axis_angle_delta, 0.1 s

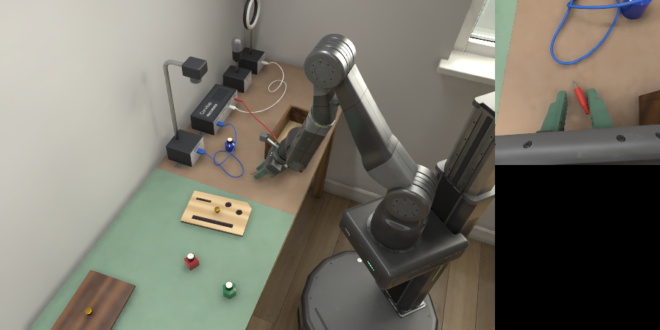R 332 -400 19, 44 -36 -82, -64 -77 0, 27. Base. Camera 756 493 1133, -26 -62 -74, -92 39 0

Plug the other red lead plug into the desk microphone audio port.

position: 0.0 0.1 0.0; rotation: -0.90 -0.43 0.06 0.1; gripper: 2.4
base: 0.0 0.0 0.0
